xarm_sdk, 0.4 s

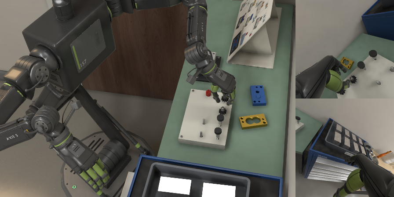R 401 -375 203, 0 0 -100, 100 0 0, 96, tips 15 -12 123, 21 106 124, 4 106 125, -13 107 122, -28 104 102. L 572 155 92, 3 0 -100, -99 -17 -3, 13, tips 15 -27 124, 15 -66 125, 6 -44 75, -10 -40 66, -21 -39 60. Base. Camera 1031 -796 1302, -44 51 -74, 82 57 -10
right.set_servo_cartesian([401.5, -375.1, 203.2, -179.9, -0.1, 90.0])
right.set_gripper_position(850)
right.move_thumb(15.0, -12.0, 123.1)
right.move_index(21.1, 105.6, 124.2)
right.move_middle(4.0, 106.3, 125.3)
right.move_ring(-12.5, 106.7, 121.6)
right.move_little(-28.1, 104.4, 102.2)
left.set_servo_cartesian([572.2, 154.6, 91.7, -178.4, -0.1, -80.3])
left.set_gripper_position(111)
left.move_thumb(14.6, -27.1, 124.0)
left.move_index(15.4, -65.7, 125.1)
left.move_middle(6.2, -43.6, 74.7)
left.move_ring(-9.7, -40.3, 66.5)
left.move_little(-21.3, -39.4, 60.1)
base.move(0.0, 0.0, 0.0)

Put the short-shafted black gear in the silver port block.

right.set_servo_cartesian([401.5, -375.0, 203.3, -179.9, -0.1, 90.0])
right.move_thumb(14.9, -12.0, 123.1)
left.set_servo_cartesian([571.1, 156.4, 68.3, -178.6, 0.4, -80.3])
left.set_gripper_position(74)
left.move_thumb(15.7, -28.5, 124.0)
left.move_index(15.5, -64.6, 125.1)
left.move_middle(6.2, -43.5, 72.7)
left.move_ring(-9.8, -40.3, 64.5)
left.move_little(-21.4, -39.4, 58.1)
